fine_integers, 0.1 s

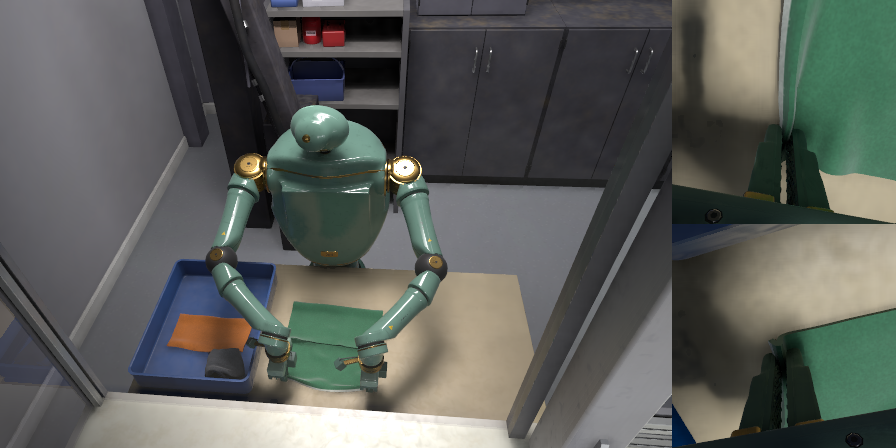R 582 -96 18, -1 1 -100, -100 4 1, 6. L 600 157 19, 1 -1 -100, -100 5 -1, 6. Base. Camera 1318 177 1334, -72 -9 -68, -9 100 -4
58191,-9552,1769,21681,-22671,-211,635,60045,15685,1916,-21698,22711,-203,620,0,0,0

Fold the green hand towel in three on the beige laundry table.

55407,-9521,4406,21670,-22658,-229,756,57323,15929,4650,-21691,22707,-208,729,0,0,0
